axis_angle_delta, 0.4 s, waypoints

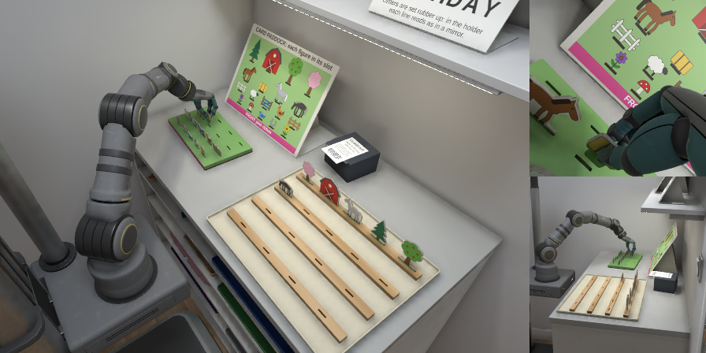R 511 365 62, 7 -1 -100, 99 -9 7, 0, tips 13 35 104, 18 45 105, 3 46 105. Base. Camera 37 -617 769, 43 59 -68, 80 -59 -1

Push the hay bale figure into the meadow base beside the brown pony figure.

position: 0.0 0.1 -0.2; rotation: 0.80 -0.45 0.40 0.2; thumb: 0.2 1.3 -0.5; index: -0.1 -0.9 -0.4; middle: 0.0 -0.5 -0.2
base: 0.0 0.0 0.0
